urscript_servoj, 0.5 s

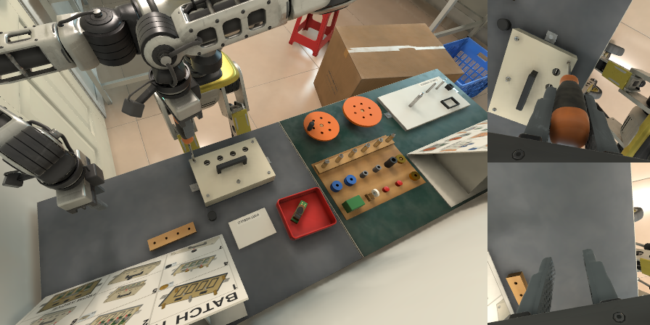R joints 86 97 -84 128 -89 91 -55, 291 -391 912, 0 0 -100, -100 8 0, 32. L joints 122 -14 -94 89 122 -80 16, 265 -153 1009, 0 1 -100, -99 -13 0, 29. Torso joints 358. Base. Camera 606 -212 1451, -40 26 -88, 48 88 5
servoj([1.5001, 1.6950, -1.4694, 2.2276, -1.5465, 1.5913, -0.9549]) # right
rq_move(180) # right
servoj([2.1286, -0.2491, -1.6479, 1.5480, 2.1251, -1.3925, 0.2803]) # left
rq_move(188) # left
set_torso([0.358])
set_base([0.000, 0.000, 0.0000])

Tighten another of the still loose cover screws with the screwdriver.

servoj([1.4979, 1.6954, -1.4719, 2.2283, -1.5493, 1.5872, -0.9546]) # right
servoj([2.3159, -0.2788, -1.7967, 1.5448, 2.3526, -1.2392, 1.3452]) # left
rq_move(252) # left
set_torso([0.359])
set_base([0.000, 0.000, 0.0001])
